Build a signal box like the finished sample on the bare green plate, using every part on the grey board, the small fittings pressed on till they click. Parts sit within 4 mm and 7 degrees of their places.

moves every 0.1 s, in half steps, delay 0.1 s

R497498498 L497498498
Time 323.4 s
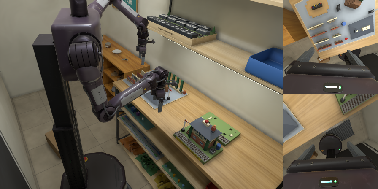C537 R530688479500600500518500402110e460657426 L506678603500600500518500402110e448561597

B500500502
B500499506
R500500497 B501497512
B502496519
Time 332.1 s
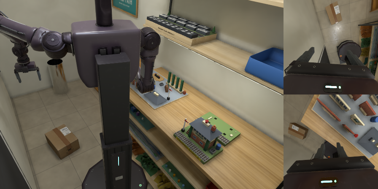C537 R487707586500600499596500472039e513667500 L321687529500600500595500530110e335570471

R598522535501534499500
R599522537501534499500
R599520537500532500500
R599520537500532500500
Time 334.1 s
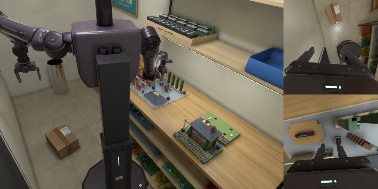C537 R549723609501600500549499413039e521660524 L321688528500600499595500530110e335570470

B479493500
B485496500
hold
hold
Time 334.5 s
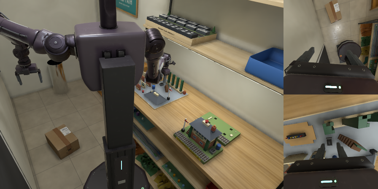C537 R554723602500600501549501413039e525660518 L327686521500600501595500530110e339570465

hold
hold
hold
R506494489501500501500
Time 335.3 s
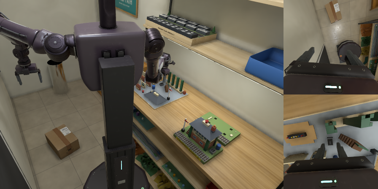C537 R553723604500600500549500413039e524660519 L325687522500600500595500530110e339570465

R500504500
R500510500
R500512500 L503496494
R500510500
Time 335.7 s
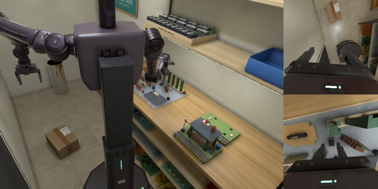C537 R553725604500600500549500413039e524660519 L325687523500600500595500530110e339570465

hold
hold
R501500499
hold
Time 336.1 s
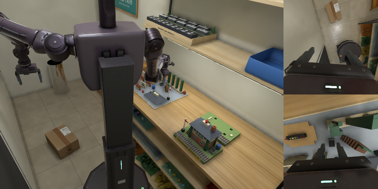C537 R553726605500600500549500413039e524660520 L325687523500600500595500530110e339570465

hold
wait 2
R502498496
hold
hold
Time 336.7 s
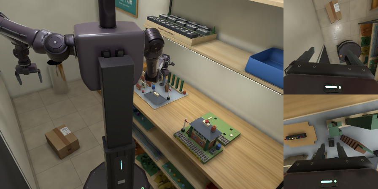C537 R553726604500600500549500413039e524660519 L325687523500600500595500530110e339570465

R503510494
R503520494
R502526496
R501526499
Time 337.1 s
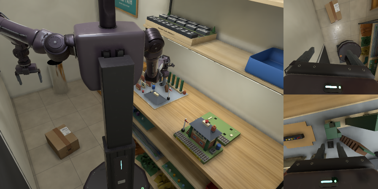C537 R553730604500600500549500413039e524660520 L325687523500600500595500530110e339570465

R501522499
R501512499
R503504497
hold
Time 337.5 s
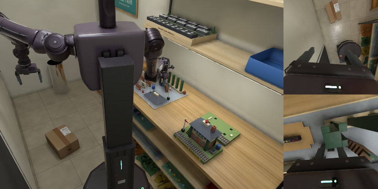C537 R553733604500600500549500413039e523659520 L325687523500600500595500530110e339570465

hold
hold
R500500497500500500461
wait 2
R501498499
hold
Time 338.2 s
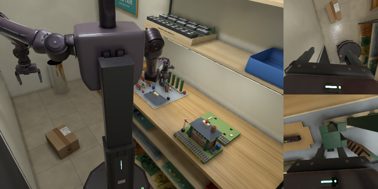C537 R553733604500600500549500413026e523660520 L325687523500600500595500530110e339570465

hold
R501496499
R501482499
R500462497
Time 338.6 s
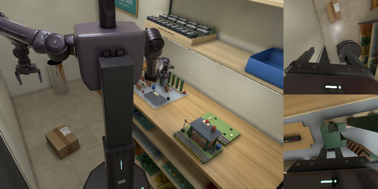C537 R553730604500600500549500413023e523660520 L325687523500600500595500530110e339570465

R502440496
R507424490503500500500
R521422475507500499500
R533432459512500495500
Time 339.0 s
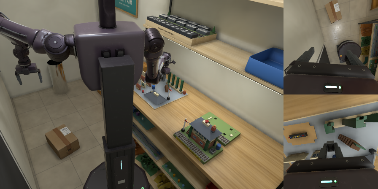C537 R556715600502600504549503413023e525662515 L325687523500600500595500530110e339570465

R549448441514500492500
R561464428516500491500
R564484419513500491500
R566498415510500491500
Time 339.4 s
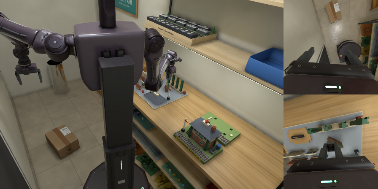C537 R567708587507599515550509414023e523666499 L325687522500600500595500530110e339570465

R565508414503500492500
R563510412499498493500
R563512412496498496500
R562512411496500496500
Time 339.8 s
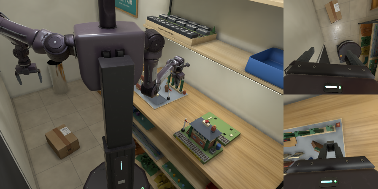C537 R581710567512598516551507414023e518667490 L325687523500600500595500530110e339570465

R562512411495500494500
R562512411495498494500
R561512409493498495500
R561512409494500497500
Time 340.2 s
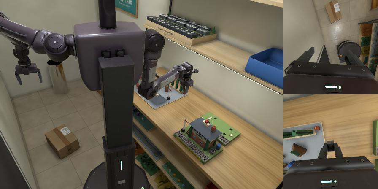C537 R594713548516598512552502415023e515667487 L325687523500600500595500530110e339570465

R561512409494500497500
R559512411493498495500
R559512411493498495500
R561512409493500498500
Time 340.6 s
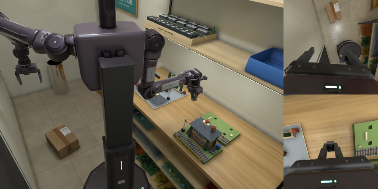C537 R607716528518598508553497415023e515667488 L325687523500600500595500530110e339570465

R559512411494500500500
R559510411494498500500
R558510409493498501500
R559512408494498503500
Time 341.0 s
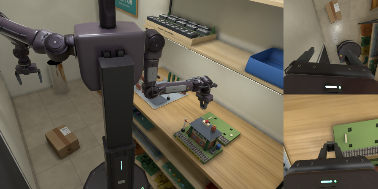C537 R620718508517598503554493416023e522667489 L325687523500600500595500530110e339570465

R558512409496498504500
R556512410494498505500
R556512410494498505500
R558512409495498507500
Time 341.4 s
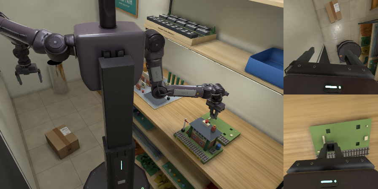C537 R633721489513599500556493417023e536665487 L325687523500600500595500530110e339570466

R558510409497498508500
R556510413498498510500
R553510422500498511500
R547508433501498510500
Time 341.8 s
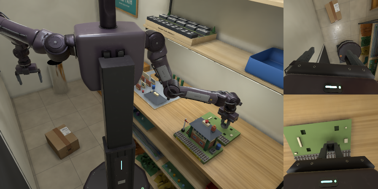C537 R645724470505600499558496418023e554657481 L325687523500600500595500530110e339570466

R536506451501498507500
R524506467500498506500
R512504481
R506502489500500503500
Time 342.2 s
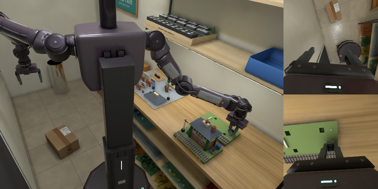C537 R652725462500600500559499419023e565648477 L325687523500600500595500530110e339570466

R503500494
hold
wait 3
R497500497
hold
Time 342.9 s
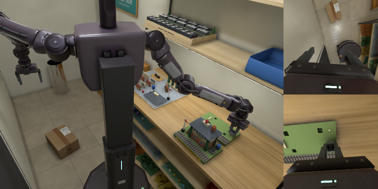C537 R652725462500600500559500419023e566647476 L325687523500600500595500530110e339570466

R499500496
hold
hold
R500504497501500499500
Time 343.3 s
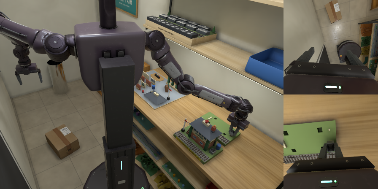C537 R652726461499600500559500419023e566647476 L325687523500600500595500530110e339570466

R499506499
R499508499
R500506497
hold
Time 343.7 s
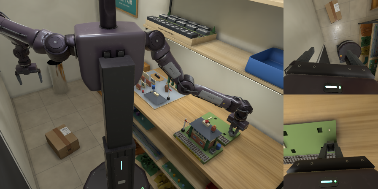C537 R652727461500600500559500419023e566647476 L325687523500600500595500530110e339570466

R500500497
hold
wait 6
R500502497500498497500
R501504499
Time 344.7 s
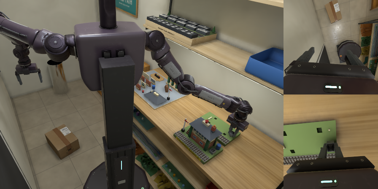C537 R652728461501600500559500419023e566647476 L325687523500600500595500530110e339570466

R501506499500500500500
R501504499
R500504497
R500506497
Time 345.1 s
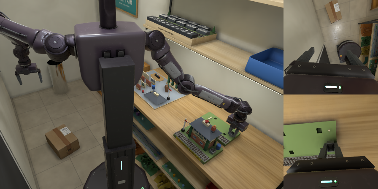C537 R652729461501600500559500420023e567647476 L325687523500600500595500530110e339570466

R500510497
R500512497
R499512499
R499518499
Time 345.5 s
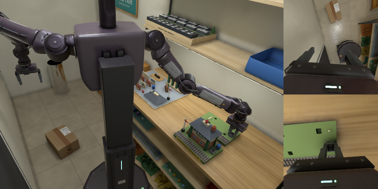C537 R652730461501600500559499419023e568646476 L325687523500600500595500530110e339570466

R499524499
R499528499
hold
hold
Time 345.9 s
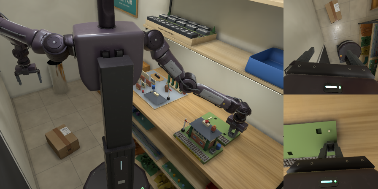C537 R652730461501600500559499420023e569644476 L324688523500600500595500530110e339570466

R500518497
R500510497
R500506497
R499502499
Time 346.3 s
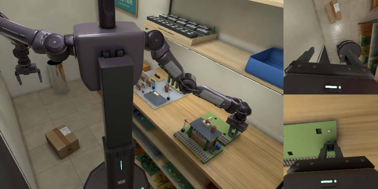C537 R652730461501600500559500420023e568646476 L325687523500600500595500530110e339570466

hold
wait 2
R500500497500500500507
R500498497
R500496497
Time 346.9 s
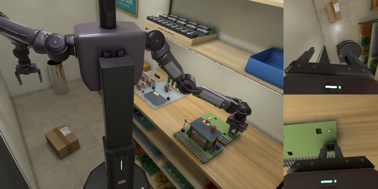C537 R652730461501600500559500420023e567646476 L325687523500600500595500530110e339570466

hold
hold
R500496497500500500507
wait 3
R500496497500500500518
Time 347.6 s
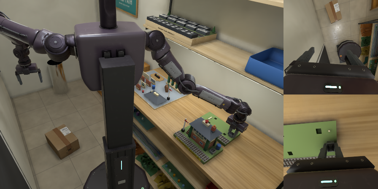C537 R652730461501600500559500420023e567646476 L325687523500600500595500530110e339570466

hold
hold
hold
R499492499
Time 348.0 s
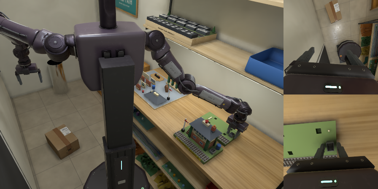C537 R652730461501600500559500420041e567646476 L325687523500600500595500530110e339570466

R499476499
R494466503
R486470508501504499500
R472480523503512497500
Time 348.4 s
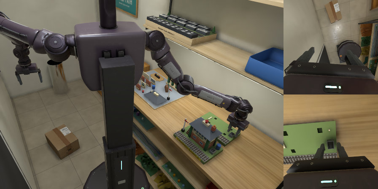C537 R651724462502600500558499419041e563650477 L325687523500600500595500530110e339570466

R460488542503520494500
R451492562503526494500
R443494577503528494500
R443494585505526493500
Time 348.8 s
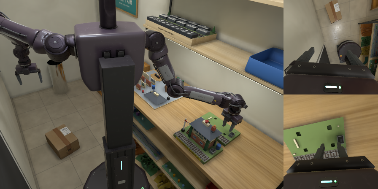C537 R640721475506600502543499410041e547661485 L325687523500600500595500530110e339570466

R442494588504522496500
R444492587504520496500
R445494585503520494500
R444494587502520496500
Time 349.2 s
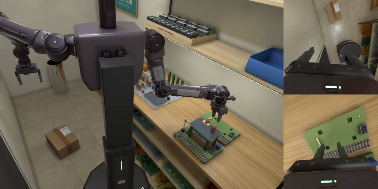C537 R629720493511599503529500404041e531666490 L325687523500600500595500530110e339570466

R444494587502518496500
R443494585502516496500
R441494584502516496500
R443492582502516496500
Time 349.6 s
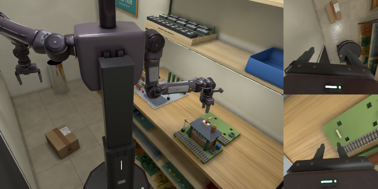C537 R616718512515599501515499401041e520667487 L325687523500600500595500530110e339570466

R443492582502516496500
R441494584503516497500
R440494582501514499500
R438492581500514497500
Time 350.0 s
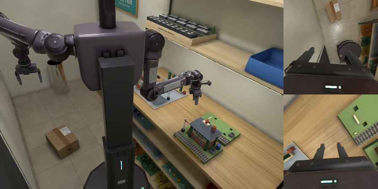C537 R601716533519598500502500400041e519667480 L325687523500600500595500530110e339570465

R436492578502516496500
R433494578502514496500
R433494578500514497500
R432492576500514497500
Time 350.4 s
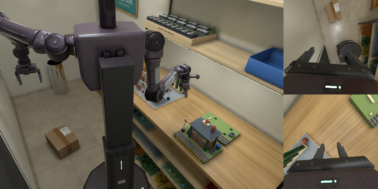C537 R587715549522598498491500400041e530665477 L325687523500600500595500530110e339570465

R429492573500514497500
R426494570500516497500
R425494569500516497500
R423496567500516497500
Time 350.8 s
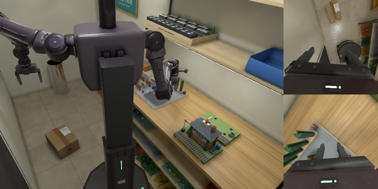C537 R571714565525597495479500402041e542663485 L325687523500600500595500530110e339570465

R421498565500516497500
R418508559499514496500
R418522553499514496500
R421530548500514497500
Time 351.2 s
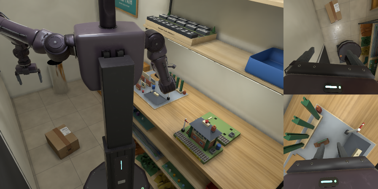C537 R553715579528596490468500405041e543661500 L325687523500600500595500530110e339570465

R429532538500512500500
R442526529500510500500
R458518519501508499500
R474512510
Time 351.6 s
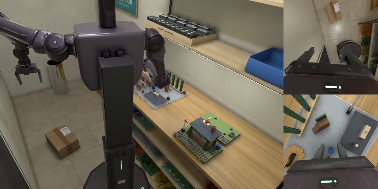C537 R539721587528595487459500409041e536661510 L325687523500600500595500530110e339570465

R484508504500502500500
R493504501
hold
hold
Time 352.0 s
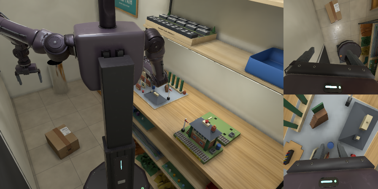C537 R535723588529595487458500409041e534661511 L325687523500600500595500530110e339570465

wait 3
R504498499
R506498500
hold
hold
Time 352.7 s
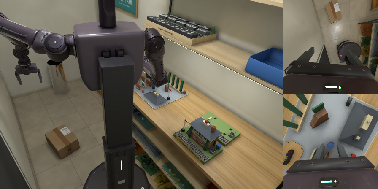C537 R536723589529595487458500409041e534661511 L325687523500600500595500530110e339570465

hold
R502512496
R502526496501502501500
R503534497
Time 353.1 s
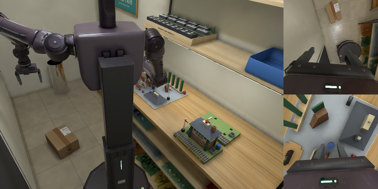C537 R536726588528595487457500410041e532662511 L325687523500600500595500530110e339570465

R501534499
R501526499
R501514499
R501506499
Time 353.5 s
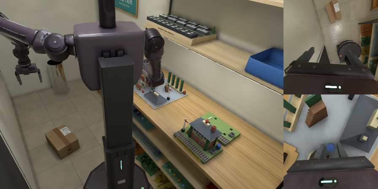C537 R536732588528595487457500410041e528663511 L325687523500600500595500530110e339570465

hold
hold
hold
R503498497499500501460
R503498497499500501460
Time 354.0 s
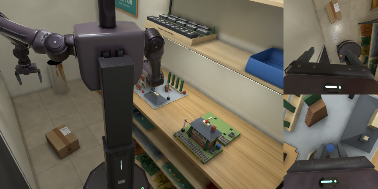C537 R536732588528595487457500410041e528663511 L325687523500600500595500530110e339570465

R501500499500500500460
R501500499500500500464
hold
hold
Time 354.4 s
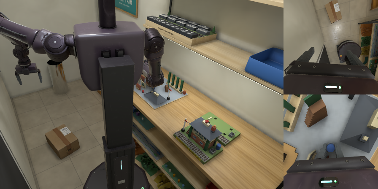C537 R536732588527595486457500410025e528663511 L325687523500600500595500530110e339570465

R504492496
R513478491
R529460481
R545444469
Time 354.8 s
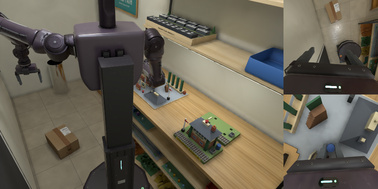C537 R539727587528595487457500410025e533662509 L325687523500600500595500530110e339570465

R558436460500498500500
R566432453
R570442449
R575458445
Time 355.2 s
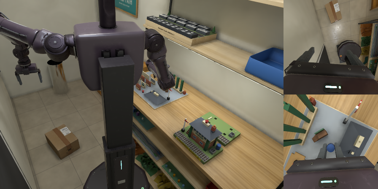C537 R552713577528595488458500409025e547660499 L325687522500600500595500530110e339570465

R579474441
R582488436
R584496431
R584500431499498499500
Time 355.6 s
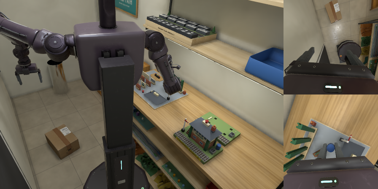C537 R570710563527595487458500409025e551659485 L325687523500600500595500530110e339570465

R585506430
R582510427
R580512427
R579512430501498499500
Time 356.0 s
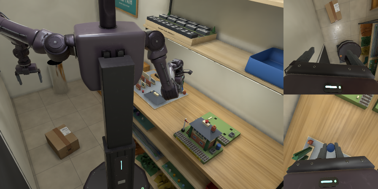C537 R588711548528595487459500409025e544661475 L325687523500600500595500530110e339570465

R580512427
R578512426
R578512426499500499500
R577512427
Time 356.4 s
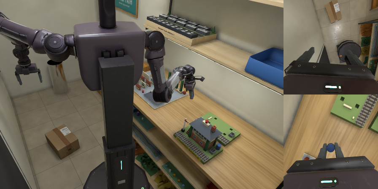C537 R606714531528595488460500409025e534664474 L325687523500600500595500530110e339570465

R577512424
R574514424
R573514422
R573512422
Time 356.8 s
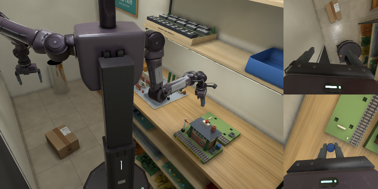C537 R624717512528595487459500409025e530666480 L325687523500600500595500530110e339570465

R573512422
R573512422
R573512422
R571510421
